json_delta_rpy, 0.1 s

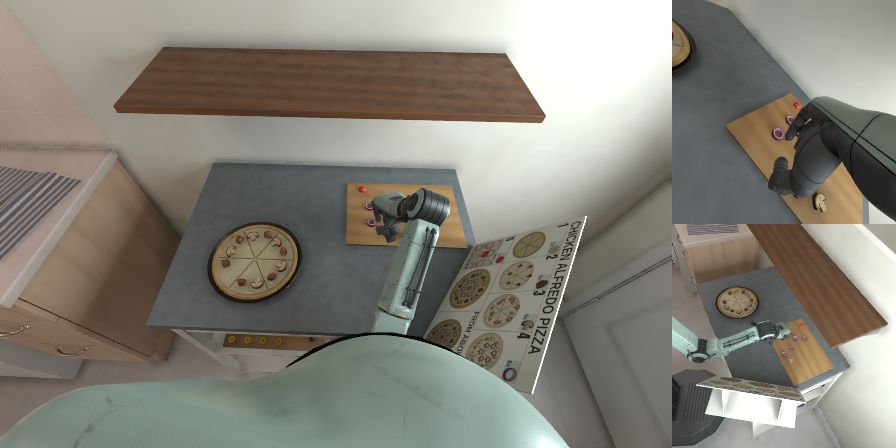R 614 132 59, 0 1 -100, 73 69 0, 20, tips 22 29 128, 22 84 131, 8 53 89, -13 49 80. Base. Head 26 54. Camera 96 32 772, 53 26 -81, 44 -90 0

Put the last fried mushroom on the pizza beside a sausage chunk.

{"arm": {"position": {"x": 12.1, "y": -19.8, "z": -0.1}, "rotation": {"roll": -0.1, "pitch": 0.0, "yaw": -0.4}}}
